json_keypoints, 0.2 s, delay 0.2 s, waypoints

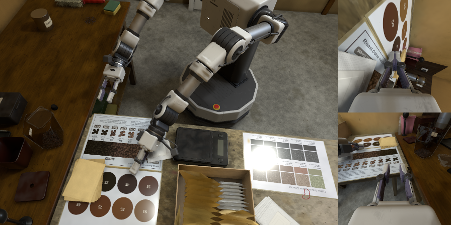R 827 71 63, 77 58 -25, 60 -80 0, 25. L 892 366 16, 86 30 -41, 39 13 91, 0. Camera 964 653 787, -34 -43 -84, -79 62 0
{"right": {"points": [734.0, 1.4, 92.6, 813.3, 89.4, 62.9, 840.5, 53.3, 63.1]}, "left": {"points": [788.6, 330.0, 65.2, 895.7, 367.3, 24.8, 887.9, 364.6, 6.5]}}

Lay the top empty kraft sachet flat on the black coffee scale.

{"right": {"points": [734.1, 1.6, 92.4, 813.4, 89.5, 62.6, 840.6, 53.4, 62.8]}, "left": {"points": [776.5, 326.4, 63.8, 883.6, 363.2, 22.6, 875.6, 360.6, 4.5]}}
